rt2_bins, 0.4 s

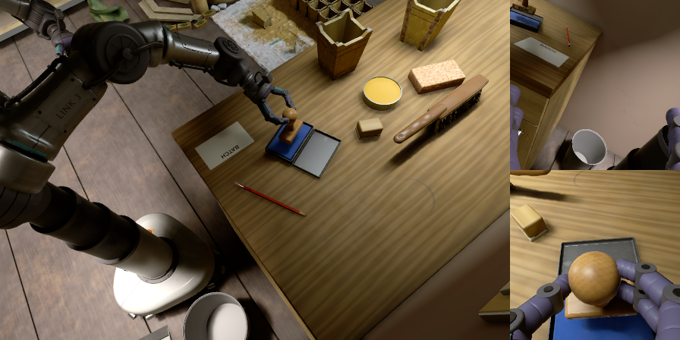R 439 -359 103, 4 -85 -52, -100 -5 -1, 23, tips 0 -18 96, 8 16 97, -8 16 97. L 301 105 155, -19 -96 -19, -94 12 33, 83, tips 0 50 96, 8 -49 97, -8 -49 97. Camera 105 -571 628, 32 33 -89, 57 -82 -10

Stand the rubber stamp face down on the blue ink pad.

0 127 129 112 140 124 127 229 128 128 128 128 128 128 128 128 128 128 128 128 128 128 128 0 128 128 128 128 128 128 128 128 128
